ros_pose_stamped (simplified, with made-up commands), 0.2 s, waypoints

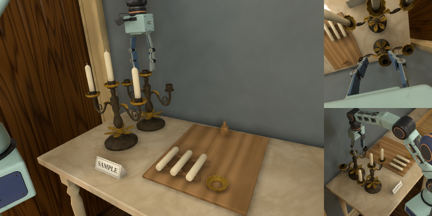R 587 152 282, 1 0 -100, -21 98 0, 72. Camera 74 -523 428, 61 70 -37, 73 -68 -8
pose: {position: {x: 0.5874, y: 0.1519, z: 0.2815}, orientation: {x: -0.106, y: 0.994, z: -0.002, w: 0.002}}
gripper: {position: 0.0721}

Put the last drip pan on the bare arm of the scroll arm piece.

pose: {position: {x: 0.5670, y: 0.1054, z: 0.2760}, orientation: {x: -0.059, y: 0.998, z: -0.001, w: 0.000}}
